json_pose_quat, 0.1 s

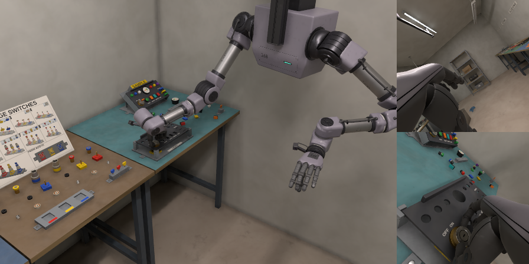R 443 -395 59, -1 0 -100, -91 -42 1, 16, tips 15 24 108, 23 67 110, 5 45 62, -12 42 56, -28 40 51. L 379 373 228, 61 22 -77, -72 -26 -64, 96, tips 15 12 123, 26 -105 124, 5 -106 125, -16 -106 122, -40 -102 103. Base. Camera 1256 893 981, -56 -67 -49, -77 64 1
{"right": {"position": [0.443, -0.395, 0.059], "rotation": [0.002, 0.844, -0.537, -0.004], "gripper": 0.016, "thumb": [0.015, 0.024, 0.108], "index": [0.023, 0.067, 0.110], "middle": [0.005, 0.045, 0.062], "ring": [-0.012, 0.042, 0.056], "little": [-0.028, 0.040, 0.051]}, "left": {"position": [0.379, 0.373, 0.228], "rotation": [0.279, -0.769, 0.541, -0.197], "gripper": 0.096, "thumb": [0.015, 0.012, 0.123], "index": [0.026, -0.105, 0.124], "middle": [0.005, -0.106, 0.125], "ring": [-0.016, -0.106, 0.122], "little": [-0.040, -0.102, 0.103]}, "base": [0.000, 0.000, 0.000]}

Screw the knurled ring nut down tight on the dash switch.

{"right": {"position": [0.442, -0.394, 0.059], "rotation": [0.002, 0.847, -0.532, -0.003], "gripper": 0.001, "thumb": [0.017, 0.033, 0.106], "index": [0.022, 0.057, 0.105], "little": [-0.027, 0.040, 0.051]}, "left": {"position": [0.378, 0.373, 0.227]}}
